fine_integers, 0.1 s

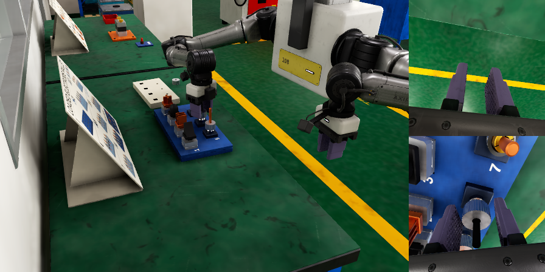R 421 -78 73, 0 1 -100, -95 -32 0, 44. L 321 390 150, 0 0 -100, -14 -99 0, 27. Base. Camera 951 906 630, -42 -76 -51, -88 48 0
42102,-7813,7300,-25457,18329,70,4440,32145,38982,15030,31302,-2180,-65,2651,0,0,0

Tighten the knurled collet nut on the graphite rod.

42139,-7816,7325,-29037,11902,85,4497,32155,38977,15042,31302,-2180,-66,2651,-2,3,0
